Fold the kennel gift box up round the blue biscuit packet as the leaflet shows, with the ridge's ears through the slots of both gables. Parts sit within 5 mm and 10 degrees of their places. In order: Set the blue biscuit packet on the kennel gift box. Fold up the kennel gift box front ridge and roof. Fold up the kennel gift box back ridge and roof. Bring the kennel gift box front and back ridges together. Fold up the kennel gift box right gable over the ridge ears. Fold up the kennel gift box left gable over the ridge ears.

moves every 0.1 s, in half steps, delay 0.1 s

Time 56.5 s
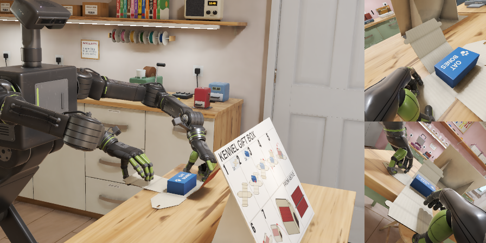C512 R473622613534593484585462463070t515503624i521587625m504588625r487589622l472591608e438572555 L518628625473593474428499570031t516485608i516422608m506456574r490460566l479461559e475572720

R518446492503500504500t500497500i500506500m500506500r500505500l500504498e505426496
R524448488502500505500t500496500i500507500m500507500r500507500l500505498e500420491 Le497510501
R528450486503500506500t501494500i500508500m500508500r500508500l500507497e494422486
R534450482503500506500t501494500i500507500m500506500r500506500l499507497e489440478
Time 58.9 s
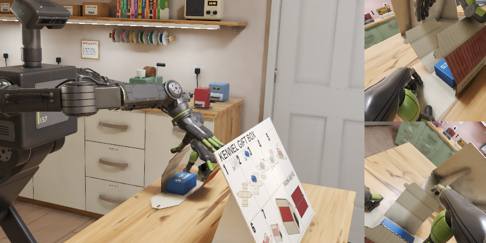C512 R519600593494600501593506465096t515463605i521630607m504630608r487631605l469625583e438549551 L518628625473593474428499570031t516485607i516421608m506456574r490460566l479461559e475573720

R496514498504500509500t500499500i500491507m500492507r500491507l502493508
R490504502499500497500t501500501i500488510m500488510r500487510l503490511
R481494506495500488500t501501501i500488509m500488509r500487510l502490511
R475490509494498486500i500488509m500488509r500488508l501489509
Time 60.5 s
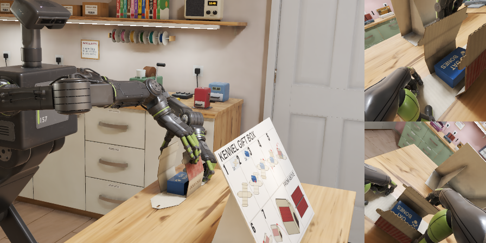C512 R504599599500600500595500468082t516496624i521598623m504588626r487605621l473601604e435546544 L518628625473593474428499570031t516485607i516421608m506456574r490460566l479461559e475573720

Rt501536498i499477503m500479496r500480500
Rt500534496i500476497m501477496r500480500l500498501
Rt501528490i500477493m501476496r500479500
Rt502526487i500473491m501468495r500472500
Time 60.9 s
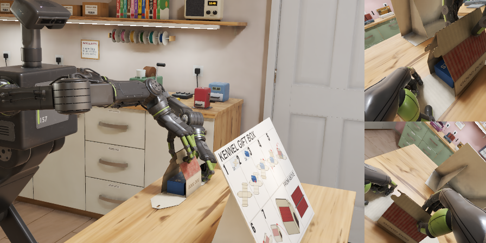C512 R504599599500600500595500468013t516535624i520565624m505562623r487579622l472598606e435546544 L518628625473593474428499570031t516485607i516421608m506456574r490460566l479461559e475573720

Rt502525485i500479493m501471494r500472500l500499500 Li499497502
Rt502522487m501476493r500479500l500499501
Rt502525487i500489497r501487499
Rt503528485i499489496m502482490r501493499l500489504
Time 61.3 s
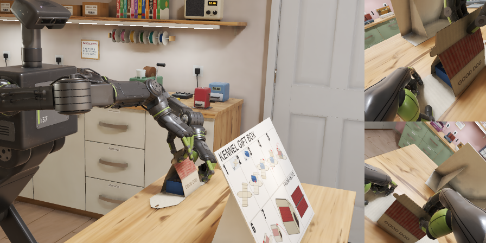C512 R505599599500600499595500468000t516538621i521552621m504549626r487551622l472597606e435546544 L518628625473593474428499570031t515485607i516421608m506456574r490460566l479461559e475573720

Rt503529484i499488496l500499500 Li498496501
Rt504531483i499487495r501494497l501491503
R498498499i500486495m502482489
hold
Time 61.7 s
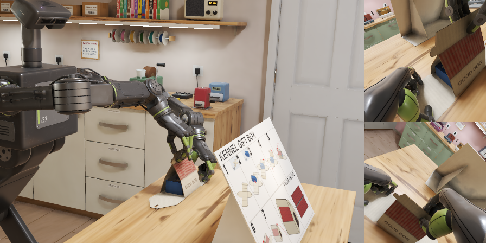C512 R504599599500600499595500468000t516538621i519551623m504549626r487549622l472590609e435546544 L518628625473593474428499570031t515485607i516421608m506456574r490460566l479461559e475573720

Rt504532482i501486494
hold
Rt503533481
hold
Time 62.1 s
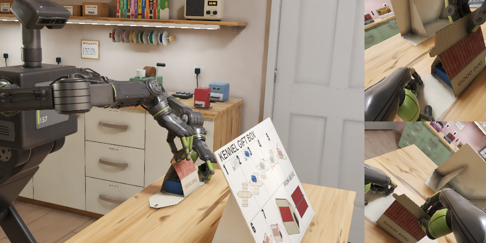C512 R505599599500600500595500468000t517537622i525550623m504548626r488547621l473586610e435546544 L518628625473593474428499570031t515485607i516421608m506456574r490460566l479461559e475573720

hold
R500500500506500514500
R503500499511500526500
R504500497515500531500 Li498497502
R504500497515500531500
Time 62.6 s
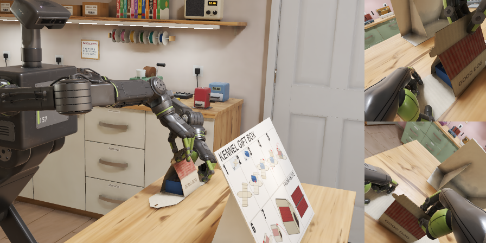C512 R505599599488599505594513468000t518537622i526550623m504548626r488547621l473586610e436547546 L518628625473593474428499570031t515485607i516421608m506456574r490460566l479461559e475573720

R504500497515500531500t502535480i494486493m502482488 Lt497501502
R501500498513500527500
R498502499508500518500
R496506498i502488494 Li499497501
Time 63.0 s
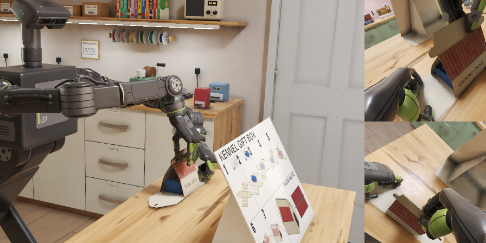C512 R505600599468593515589535471000t516537622i517550623m504548626r488547621l473586610e438549550 L518628625473593473428499570031t515485607i516421608m506456574r490460566l479461559e475573720

R496508500i503489495 L495518502i499498501
R496510500
R497512501i498488494
R500514500
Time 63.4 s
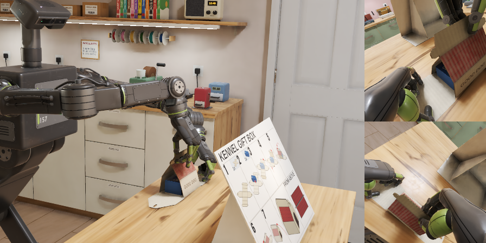C512 R504601599466593515588537471000t517537622i522550623m504548626r488547621l473586610e438550550 L518628625473593474428499570031t515485607i516421608m506456574r490460566l479461559e475573720

R503516499
R503516499
R503514499
hold
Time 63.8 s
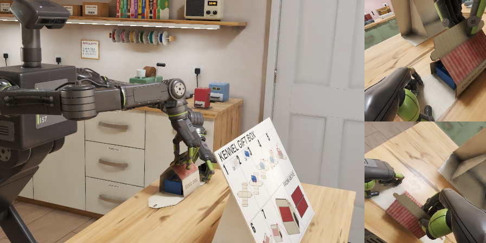C512 R505602599466593516588537471000t517537622i523550623m504547626r488547621l473586610e438551550 L518628625473593474428499570031t515485607i516421608m506456574r490460566l479461559e475573720

hold
hold
R497506501496500486500t502529485i497491496m502486491r501498499 L495502504502498501500t500498501i500502500
R495506502490498472500t501525488i497494497m502487492l500501500 L495488509505496498500t501493500i501507499m500500498r500500498l500500498e498486508
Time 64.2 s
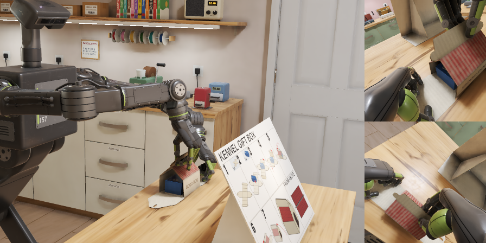C512 R505602598466593516588537471000t517537622i523550623m504547626r488547621l473586610e438551550 L518628625473593474428499570031t515485607i516421608m506456574r490460566l479461559e475573720

R492504502489496465500t500522490i497495498m502486491r500499500 L501484519511488492500t502489498i502512497m500500497r500500497l501500497e499474511
R489502503489496465500t500519493i499497499l500501500 L507484529515480485500t502490497i502511496m500500497e493478517
R487504502489496465500t500516494i500497499l500502499 L508490536518476483500t500505499i499496500m500500502r500500502l500500502e491488518
R490504502491496470500t500514495i500497499 L508494532516478486500r500500502l500500502e494492511
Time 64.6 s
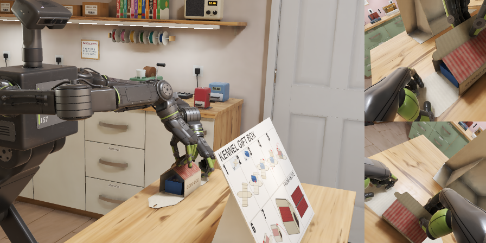C512 R505603599488599509595514472000t516538621i520552624m504548626r488548622l472588610e435549543 L519626629480596479422498563016t516475607i517431606m506456571r490460563l479461557e474569722

Rt500513495m502486491 Le499496502
Rt499513495 Lt500503500r500500501l500500501
Rt499512495 Li500499500
R498498499500500500500 L498498499
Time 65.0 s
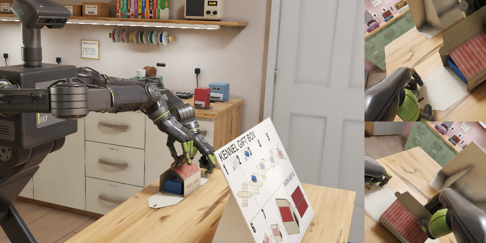C512 R505602599500600505596501474000t516538621i520553625m504548626r488547621l472587610e433548541 L521625634488598484416499555029t516483607i516423607m506456574r490460565l479461559e473568724

hold
hold
hold
hold
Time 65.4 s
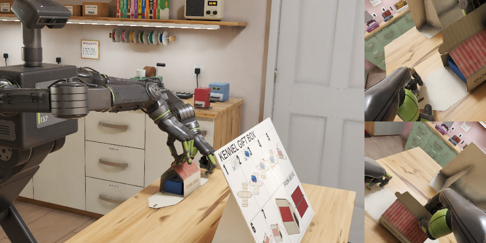C512 R505601599500600505597501474000t516537621i520553625m504548626r488547621l472587610e433548541 L521625634488598484417499555029t516483607i516423607m506456574r490460566l479461560e473568724

R494510499498502495500t499512496i500497499 L500488500502496496500
R490514497497502489500 L504480505504492493500
R489514499494500481500 L507486517511486488500
R490510497492498473500 L508496527517482484500
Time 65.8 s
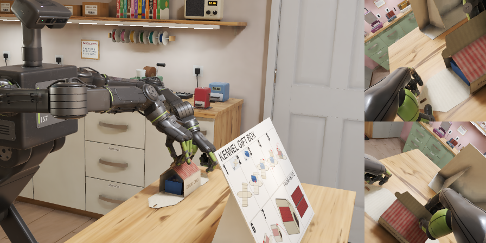C512 R504602599506600504596495474000t516537621i520553625m504548626r488547621l472587610e433548540 L522623635492599486414501552029t516483607i516423607m506456574r490460566l479461560e473567724

R492508498495498479500 L508502523519486485500
L504506514517492489500
L502504505
R497508496 L500500500504500497500
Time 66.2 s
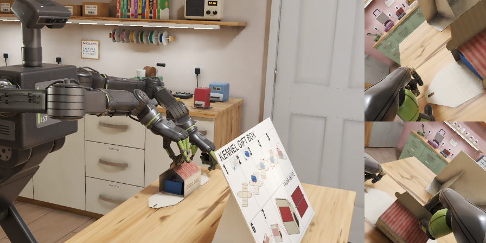C512 R504602599517599501596484476000t516537621i520553625m504548626r488547621l472587610e432548538 L524624640502600498410503544029t516483607i516423607m506456574r490460566l479461560e474567724

hold
L496498498
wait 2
Rt498511497m502486491 L498506499502500501500t500501500i500499500
L500520500502502501500
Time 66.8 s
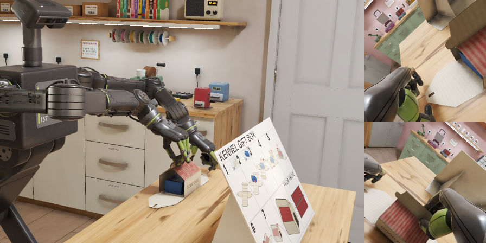C512 R504602599517599501596484475000t516537621i520553625m504548626r488547621l472587610e432548538 L524624640503600498410503544029t516483607i516423607m506456574r490460566l479461560e474567723

L501526498
L498518499
L498508499t501495499i501505500
hold
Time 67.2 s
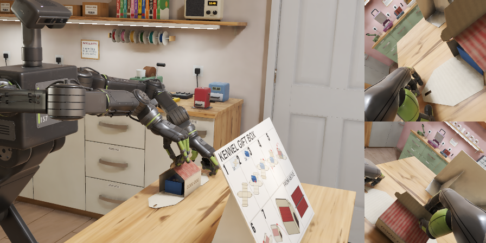C512 R504602599517599501596484475000t516538622i520553625m504548626r488547621l472587610e432548538 L524629640502600499411503545030t516484607i516422607m506456574r490460566l479461560e474569723

L498502499t501495500
Lt500496500i500505500
Li500505500
Li500505500
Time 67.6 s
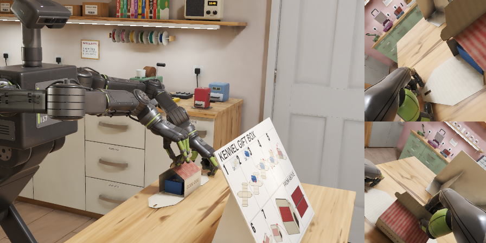C512 R504602599517599501596484476000t516538622i520553625m504548626r488547621l472587610e432549538 L524629640502600499411503545023t516480606i517427607m506456574r490460566l479461560e474569723

Lt501498500i501505500
Lt500501500i500501499
Lt500499500i500503499m500500498r500500498l500500498
L496498500t500498499m500500497r500500497l501500497
Lt501496500i501504499
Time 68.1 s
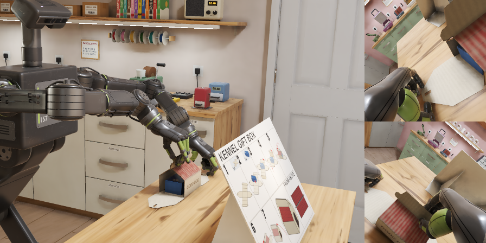C512 R504603599517599501596484475000t516538622i520553625m504548626r488547621l472587610e432549538 L524629640502600499411503545020t516478606i517431607m506456573r490460565l478461559e474569723

Li501505499m500500497r500500497l501499497
Lt500498500i500504499m500500497r500500497
Lt500499499m500500497
Lr499499498
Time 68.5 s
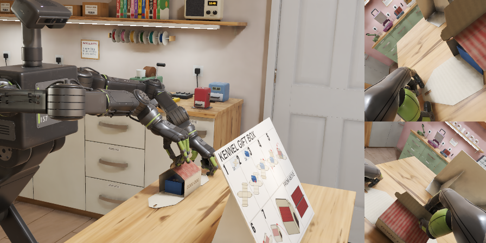C512 R504603599517599501596484475000t516538622i520553625m504548626r488547621l472587610e432549538 L524629640502600499411502545019t516477607i517431608m506456569r491460561l479460555e474569723

R495506497496502495500 L498496499
R495506497491502486500 L497488496
R494508499489500478500 L497480496497500501500
R492508498488500476500 L496472495496500503500
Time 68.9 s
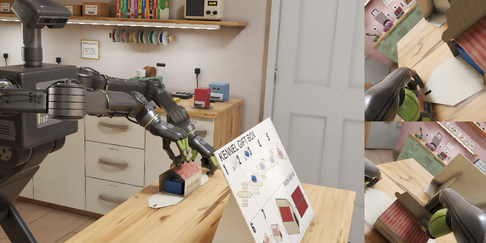C512 R504603599523597497594477476000t516538622i520553625m504548626r488547621l472587610e432548538 L524628640502600499411502545019t516478606i517431608m506456568r490459560l479460555e474568723

R492506498488500476500 L495466493494500503500
R494506499488502476500 L494460490488500505500
R494508499492502482500 L493458487482500508500
R496506500496500491500 L492458485479500509500
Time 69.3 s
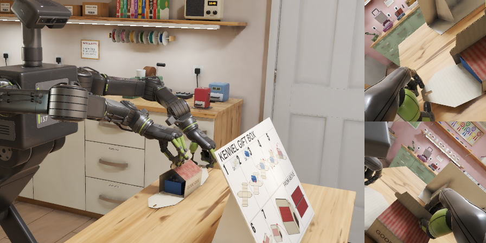C512 R504603599541591489588458478000t516538622i520554625m504548626r488548622l472588610e433550540 L523619638498599490411502545019t516478606i517431608m506456568r490459560l479460555e473566725

L491460484479500509500
L490464481478500511500
L490470481478500511500
L490474481478500511500t501498500
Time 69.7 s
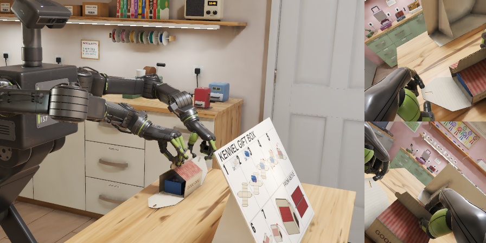C512 R504603599541590488588457479000t516538622i520554625m504548626r487548622l472588610e433550540 L521612633490596474411502545018t516477606i517432608m506456568r490459560l479460555e472565727

L488476480478500511500
Rt497510496 L488478480476500512500
L489482478473500513500
L489486478474500515500t500498499i501503499
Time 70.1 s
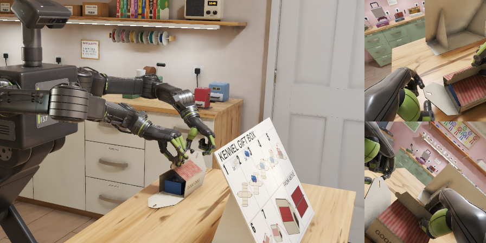C512 R504603599541590488588457479000t516538621i520554625m504548626r487548622l472588610e433550540 L519607629481588457410502544016t517476606i517433607m506456568r490459560l479460555e470566728

L487488477474502515500
L489490478474502515500i500502500
L491494479474502515500t500499500i500502500
L491494479477500513500i500502500
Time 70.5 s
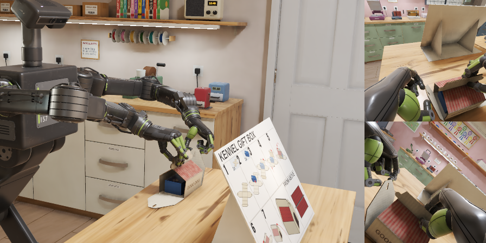C512 R504603599541590488588457479000t516538621i520554625m504548626r488548621l472588610e433550540 L516605624472577443411500545014t517475606i518435607m506456568r490459560l479460555e470567729

L492496482484500509500t500499500i500502500
L494498490491500504500t500498500i500502500
Lm500500499l500500499
Lt500498500i500502500m500500498r500499499l500499499
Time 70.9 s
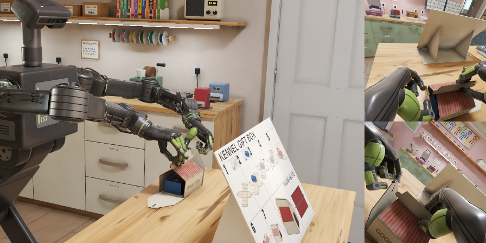C512 R504603599541590488588457479000t516538621i520554625m504548626r488547621l472588610e433550540 L515604621467569436411500545011t517473606i518438607m506456568r490459560l479460555e469570729

Li500501499r500499498l500499498
Lt500497499i500503499m500500498
R498498499 L498498499t500497499
Li500503500
Lt500497500i500502500
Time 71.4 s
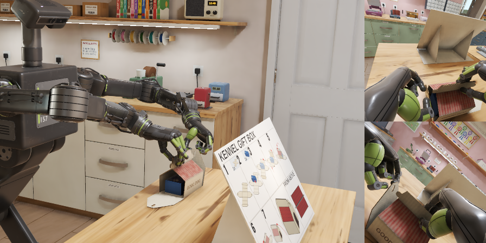C512 R504602599541590488588457479000t516538621i520554625m504548626r488547621l472588610e433550540 L515604621467569436411500545006t518470605i518441606m506456565r490458558l478459553e469570729

Li500502500
Lt500497500i500502500
Lt500499502i499497502m500500509r500502508l501502507
hold
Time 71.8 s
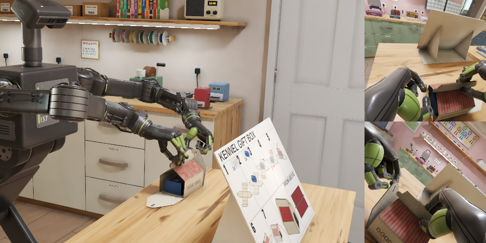C512 R504602599541590488588457479000t516538621i520554625m504548626r488547621l472588610e433550540 L515604621467569436411500545002t518467605i519442607m506457567r490459560l479459554e469570729

Rt497509497i500495498r500501500
Lt500503500i500496500l500500502
R496502498501500503500 L496502495500502500500t500504500
R498500499503500504500r500499499 L494508494t500503500
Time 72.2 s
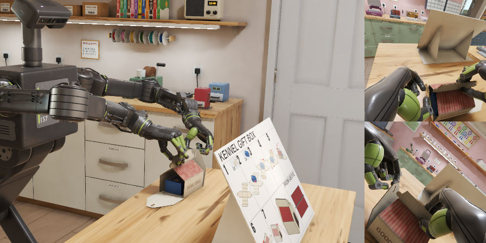C512 R504602599541590488588457479000t516538621i520554625m504548626r488547621l472588610e433550540 L515604621467569436411500545006t518468607i518438608m506456574r490460566l479461560e469570729

R499500497504500505500 L496510495501502498500
R499498497503500506500 L496508495501504498500
R498498499503500506500 L496508495
L497508494500502500500
